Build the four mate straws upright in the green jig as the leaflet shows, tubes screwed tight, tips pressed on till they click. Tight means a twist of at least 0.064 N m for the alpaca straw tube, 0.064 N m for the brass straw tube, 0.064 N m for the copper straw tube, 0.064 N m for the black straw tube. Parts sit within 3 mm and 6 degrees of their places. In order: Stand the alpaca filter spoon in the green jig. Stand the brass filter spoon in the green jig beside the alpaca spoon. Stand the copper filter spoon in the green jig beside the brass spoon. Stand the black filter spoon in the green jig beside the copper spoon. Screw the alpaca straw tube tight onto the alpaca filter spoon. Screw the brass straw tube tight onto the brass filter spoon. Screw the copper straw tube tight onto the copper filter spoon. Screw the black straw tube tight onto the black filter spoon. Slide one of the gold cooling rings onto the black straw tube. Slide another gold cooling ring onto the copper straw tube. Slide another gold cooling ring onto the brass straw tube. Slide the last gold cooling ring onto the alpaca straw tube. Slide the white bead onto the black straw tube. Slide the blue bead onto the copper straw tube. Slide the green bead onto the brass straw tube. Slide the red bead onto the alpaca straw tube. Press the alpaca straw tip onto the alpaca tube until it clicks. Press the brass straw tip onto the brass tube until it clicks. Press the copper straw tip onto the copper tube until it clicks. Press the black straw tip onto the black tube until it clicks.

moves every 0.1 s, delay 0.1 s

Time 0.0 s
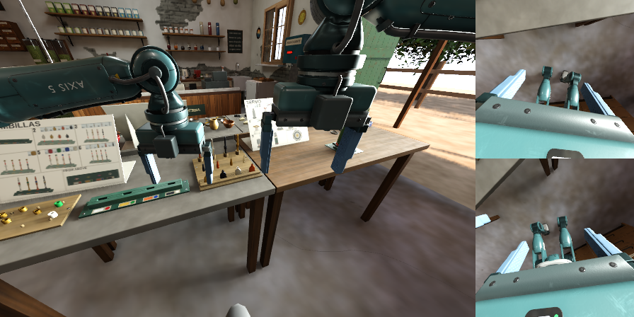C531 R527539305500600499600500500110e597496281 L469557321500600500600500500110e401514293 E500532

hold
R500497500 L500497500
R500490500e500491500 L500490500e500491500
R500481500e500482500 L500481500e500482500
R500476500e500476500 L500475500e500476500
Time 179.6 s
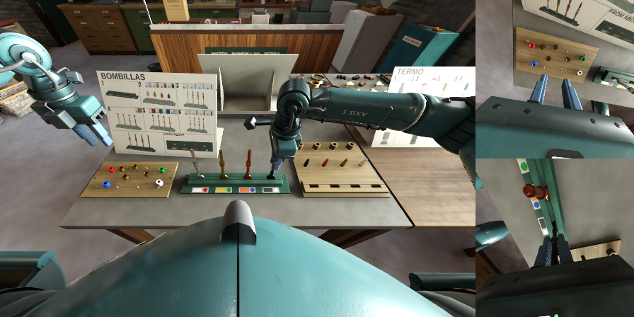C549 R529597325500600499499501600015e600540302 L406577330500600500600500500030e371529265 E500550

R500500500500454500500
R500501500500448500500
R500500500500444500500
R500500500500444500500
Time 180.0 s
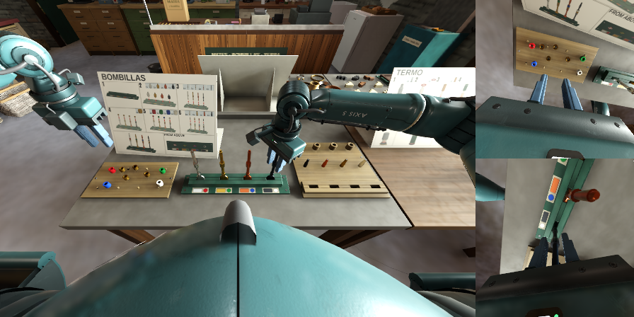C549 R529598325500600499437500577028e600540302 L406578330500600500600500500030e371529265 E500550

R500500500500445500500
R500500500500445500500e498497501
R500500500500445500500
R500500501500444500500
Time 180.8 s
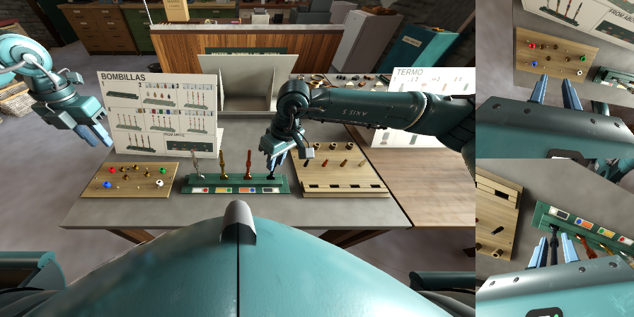C549 R529598325500600499418499443028e600539302 L406577330500600500600500500030e371529265 E500550

R500500500500444500500
R500500500500444500500
R500500500500444500500
R500500500500445500500
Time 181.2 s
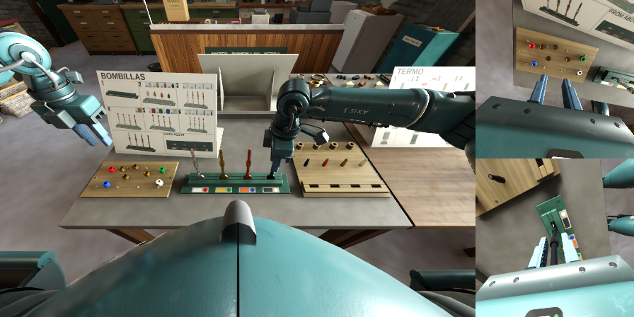C549 R529597325500600499493499400028e600537302 L406577330500600500600500500030e371529265 E500550

R500500500500445500500
R500500500500445500500e500496500
R500500500500445500500
R500500500500445500500
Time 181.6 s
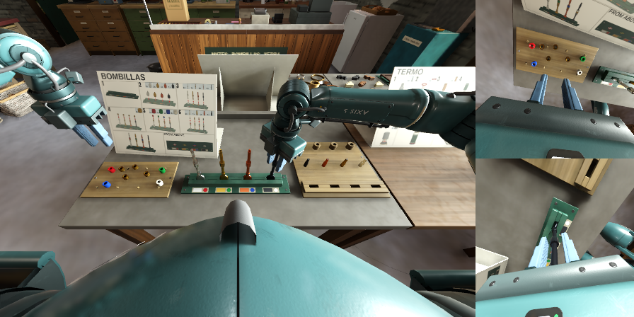C549 R529598325500600499566499425028e600538302 L406577330500600500600500500030e371529265 E500550

R500500500500444500500
R500500500500444500500
R500500500500445500500
R500500500500445500500
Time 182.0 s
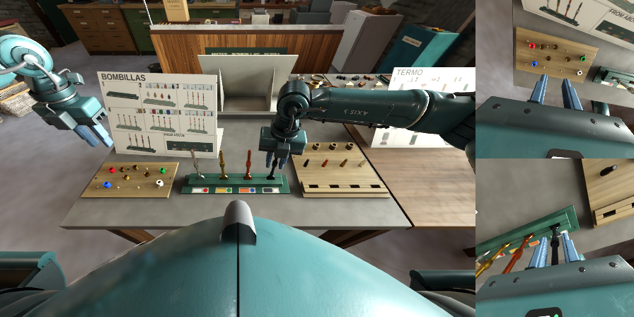C549 R529598325500600499600500494028e600538302 L406578330500600500600500500030e371529265 E500550

R500500500500444500500e500495501
R500500500500445500500
R500500500500450499500
R500500500500461500482
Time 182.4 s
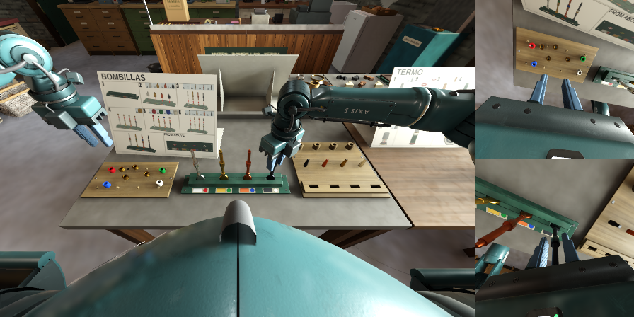C549 R529598325499600499575501567028e600536302 L406577330500600500600500500030e371529265 E500550

R500500500500491500500
R501500500500523500500
R500500499500544500500
R500500499500552500500
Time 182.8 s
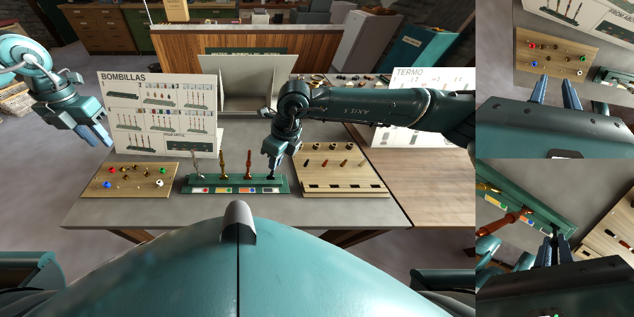C549 R529598325500600499575501567015e600537302 L406577330500600500600500500030e371529265 E500550

R500500500500555500500
R500500500500556500494
R500500500499556500500e501498500
R500500500499556500500
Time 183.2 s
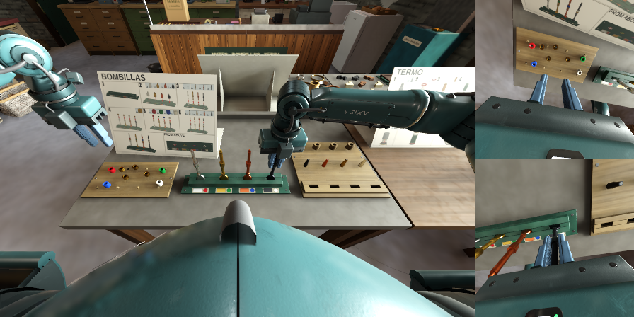C549 R529598325500600500600500495015e600538302 L406577330500600500600500500030e371529265 E500550

R500500500500555500500
R500500499500555500500
R500500499500555500500
R500500500500556500500
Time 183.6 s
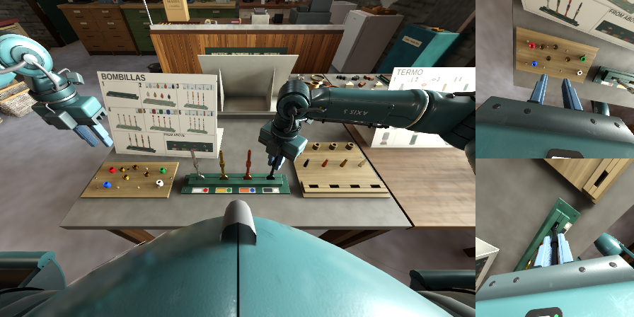C549 R529598325500600500566500425014e600538302 L406578330500600500600500500030e371529265 E500550

R500500500500556500500e501498500
R500500500500556500500
R500500499500556500500
R500500499500555500500
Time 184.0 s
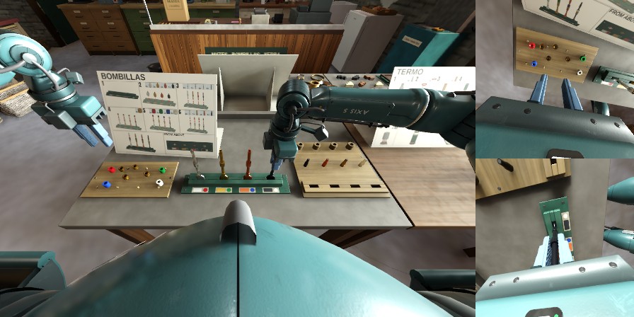C549 R529597325500600500493500400014e600537302 L406577330500600500600500500030e371529265 E500550

R500500499500556500500
R501500500499556500500
R501500500499556500500
R500500499500556500500
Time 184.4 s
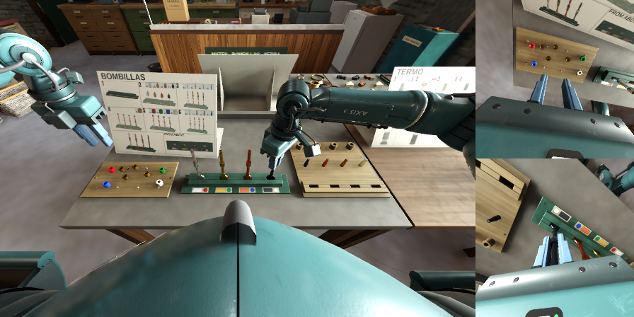C549 R529597325500600499424500435014e600538302 L406577330500600500600500500030e371529265 E500550

R500500499500555500500e500499500
R500500499500555500500
R500500500499556500500
R500500499499556500500
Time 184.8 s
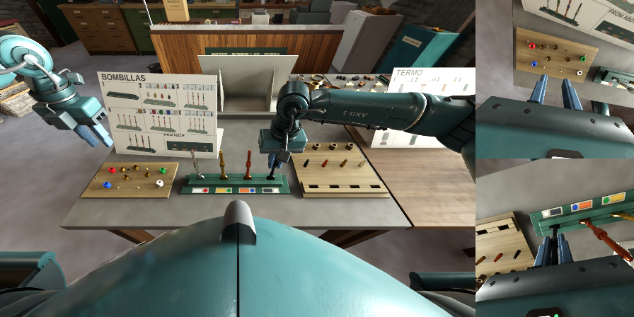C549 R529598325500600500400500509014e600539302 L406578330500600500600500500030e371529265 E500550

R500500499499556500500
R500500499500555500500e500500500
R500500500500556500500
R500500500500555500500
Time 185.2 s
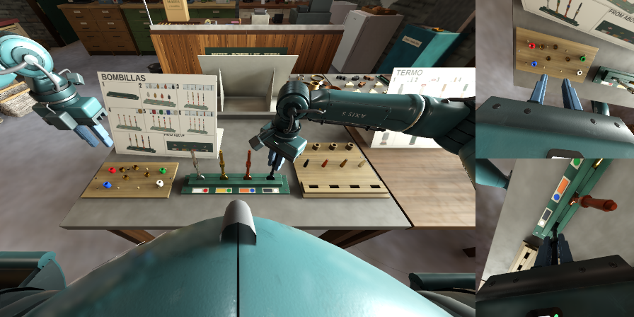C549 R529598325500600500437500577014e600540302 L406578330500600500600500500030e371529265 E500550

R500500500499550500500
R500500500500542500500
R500500499500526500500e501497500
hold
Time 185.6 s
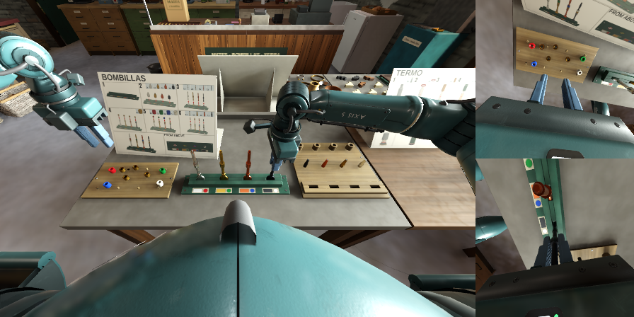C549 R529598325500600500498500600014e600541302 L406578330500600500600500500030e371529265 E500550

hold
hold
R500500500499483500513
R500500500499466500500
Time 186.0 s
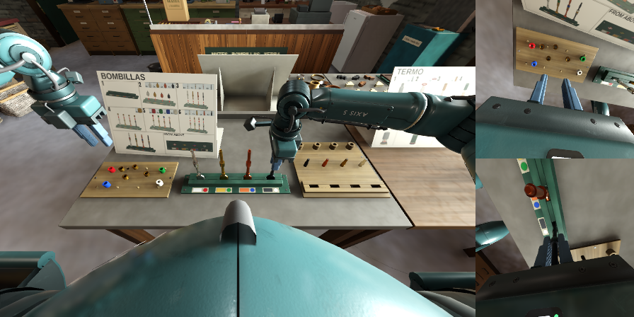C549 R529597325500600500499500600014e600539302 L406577330500600500600500500030e371529265 E500550

R500500500499454500500
R500500500500448500500
R500500500500445500500
R500500500500444500500
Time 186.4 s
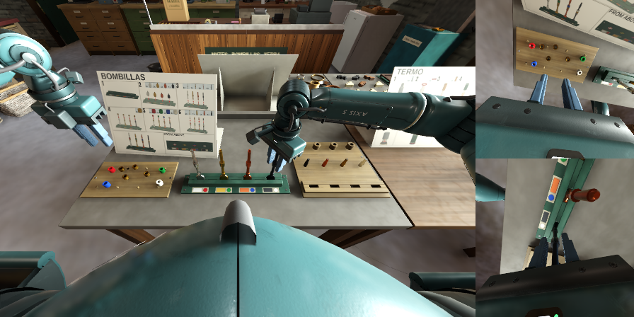C549 R529597325500600499437501578027e600540302 L406577330500600500600500500030e371529265 E500550

R500500500500444500500e500497500
R500500500500445500500
R500500500500444500500
R500501500500445500500
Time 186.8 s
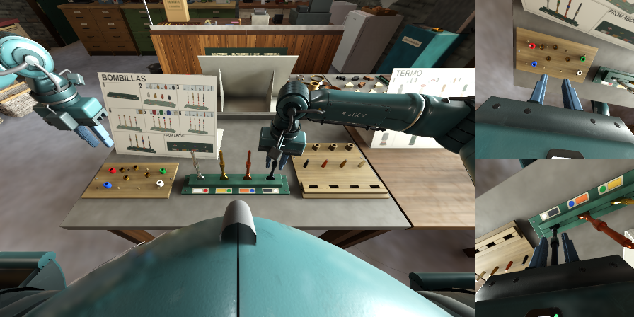C549 R529599325500600499400500509027e600540302 L406578330500600500600500500030e371529265 E500550

R500500500500445500500
R500500500500444500500
R500500500500445500500e501495500
R500500500500445500500
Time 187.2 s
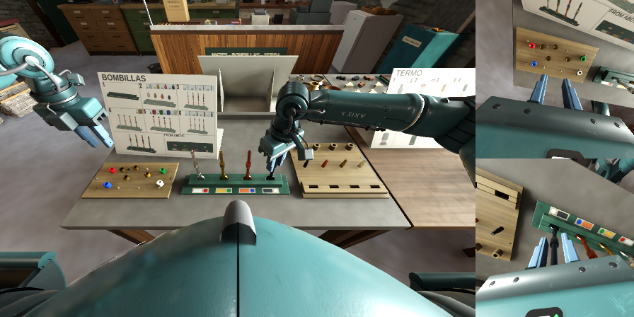C549 R529599325500600499424500435027e600540302 L406578330500600500600500500030e371529265 E500550

R500499500500444500500
R500499500500444500500
R500500500500445500500
R500501500500445500500
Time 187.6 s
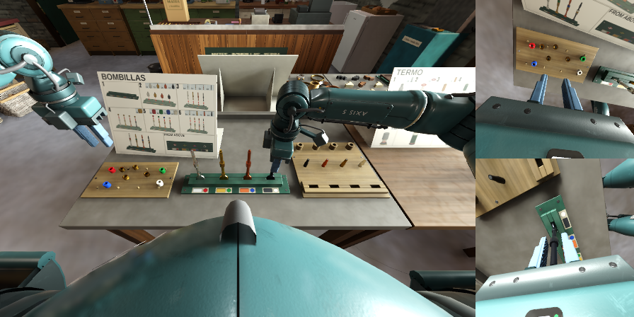C549 R529598325500600499493499400027e600538302 L406578330500600500600500500030e371529265 E500550

R500500500500445500500
R500500500500444500500
R500500500500444500500e500497500
R500500500500444500500
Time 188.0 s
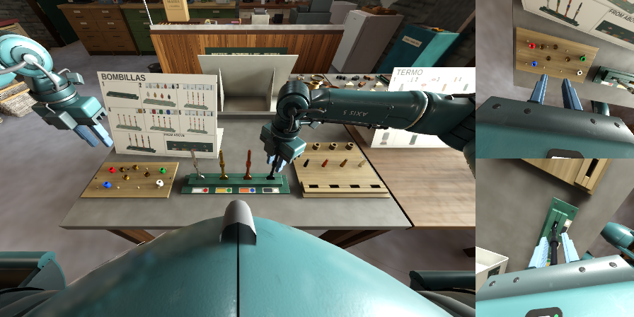C549 R529598325500600500566500425027e600538302 L406578330500600500600500500030e371529265 E500550

R500500500500445500500
R500500500500445500500
R500500501500444500500
R500500500500444500500
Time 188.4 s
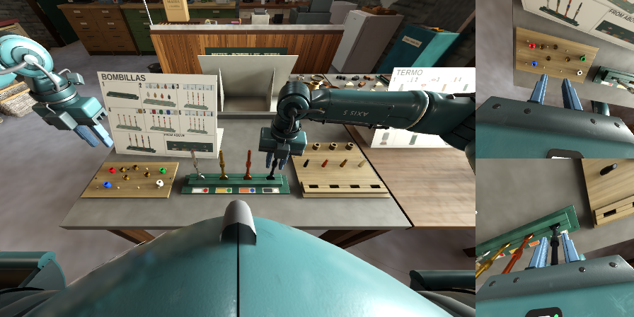C549 R529598325500600500600500494027e600538302 L406578330500600500600500500030e371529265 E500550

R501500500500445499500e501496500
R501500500500446499500
R500500500500450500500
R500500500500460500482
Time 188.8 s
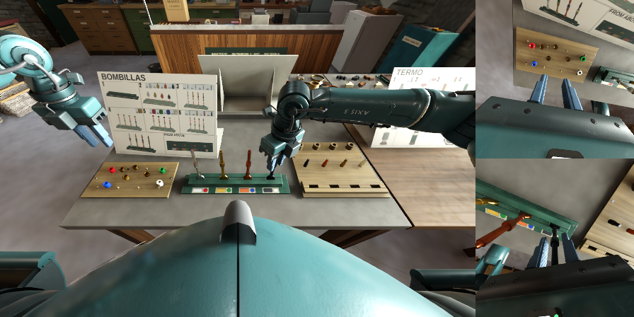C549 R529598325500600500575500566027e600537302 L406578330500600500600500500030e371529265 E500550

R500500500500490500500
R500500500500522500500
R500500500500544500500
R500500500500553500500e501498500
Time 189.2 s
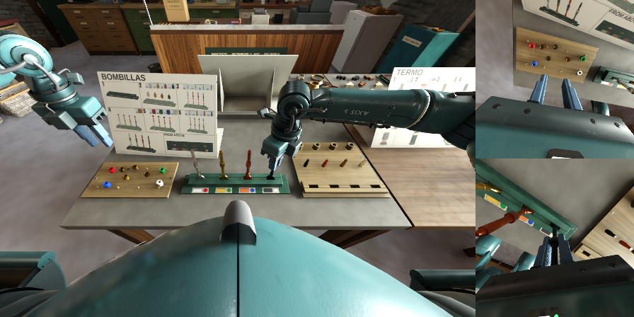C549 R529598325499600499569501573015e600537302 L406578330500600500600500500030e371529265 E500550

R500500500500556500500
R500500500499556500493
R500500500499555500500
R500500499500555500500
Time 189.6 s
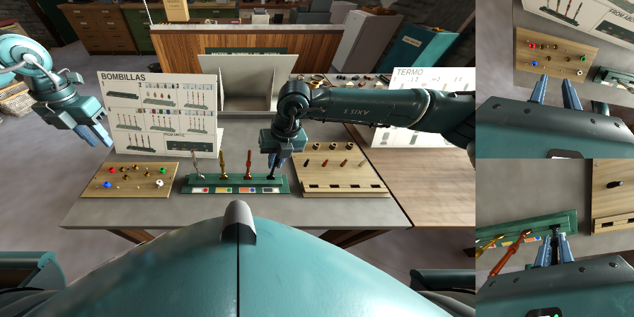C549 R529598325500600499600500494015e600537302 L406577330500600500600500500030e371529265 E500550

R500500499500555500500
R500500500500556500500e501498500
R500500500500556500500
R500500500500555500500
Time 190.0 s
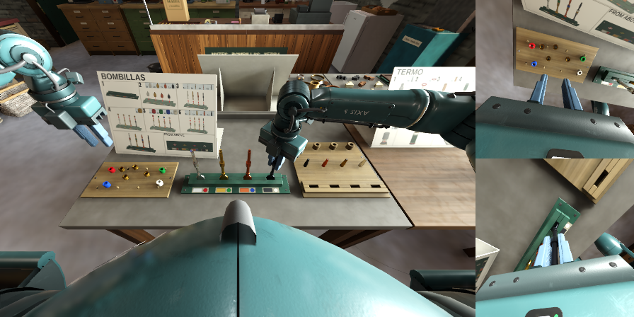C549 R529598325500600500566500425015e600537302 L406577330500600500600500500030e371529265 E500550

R500500500500556500500
R501500500500555500500
R500500499500556500500
R500500499500556500500
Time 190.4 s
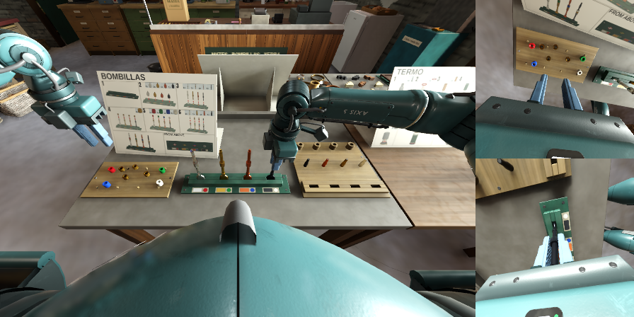C549 R529598325500600500493500400015e600538302 L406577330500600500600500500030e371529265 E500550

R500500499500556500500e500500500
R500500499499555501500
R500500499499555501500
R500500500499555500500
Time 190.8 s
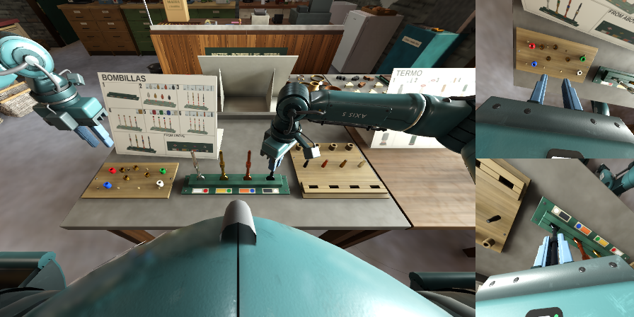C549 R529599325500600500424500435015e600539302 L406578330500600500600500500030e371529265 E500550

R500500500499556500500e498500501
R500500499500556500500
R500500499500556500500
R500500499499556500500
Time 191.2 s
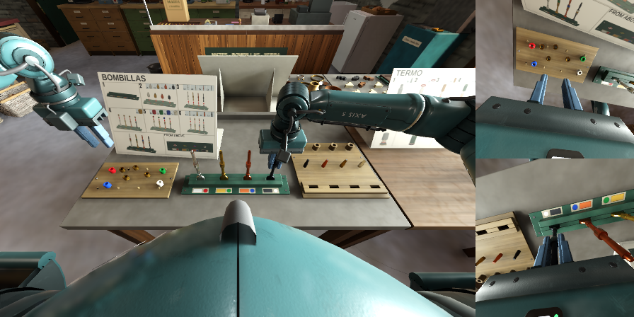C549 R529599325500600500400500509015e600540302 L406578330500600500600500500030e371529265 E500550

R500500500499556500500e501500500
R500500499499555500500
R500500499500555500500
R500500499500554500500
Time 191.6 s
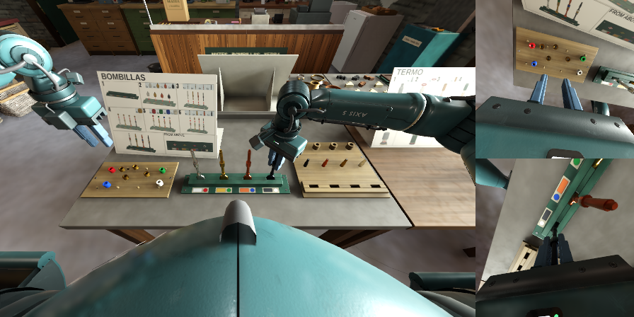C549 R529598325500600499436501577015e600540302 L406577330500600500600500500030e371529265 E500550

R500500500499550500500
R500500500499542500500
R500500500499526500500e501497500
R500500499500510500500
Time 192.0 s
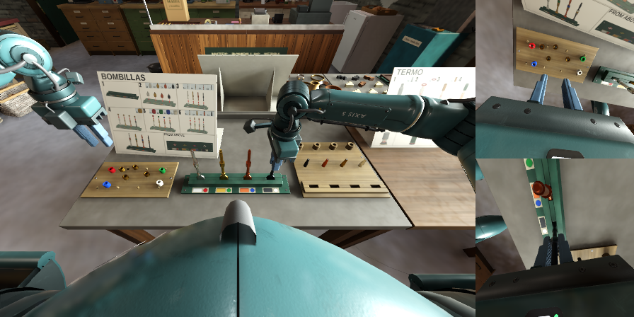C549 R529598325500600499492501600015e600541302 L406577330500600500600500500030e371529265 E500550

hold
hold
R500500500499483500513
R500500500499466500500
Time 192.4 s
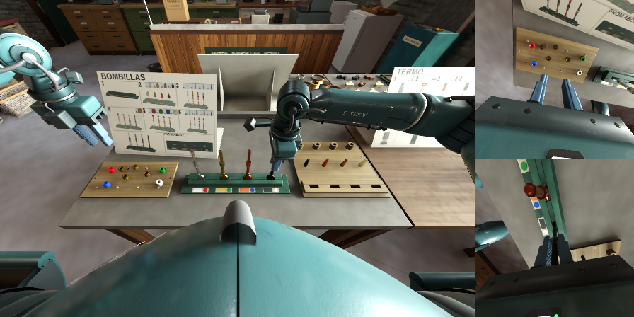C549 R529598325500600500499500600015e600540302 L406577330500600500600500500030e371529265 E500550

R500500500499453500500
R500500499500448500500
R500500499500445500500
R500500499500445500500
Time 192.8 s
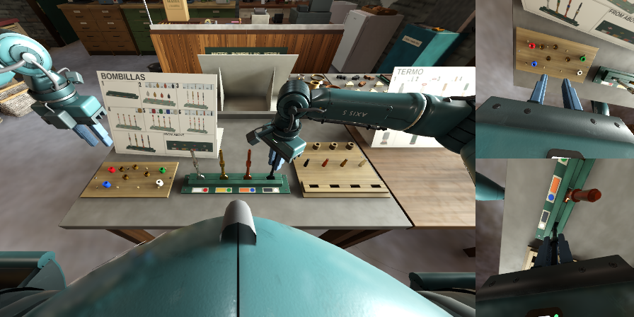C549 R529598325500600499436500577018e600540302 L406577330500600500600500500030e371529265 E500550

R500500501500445500500e500497500
R500500501500445500500
R500500500500445499500
R500501499500444499500
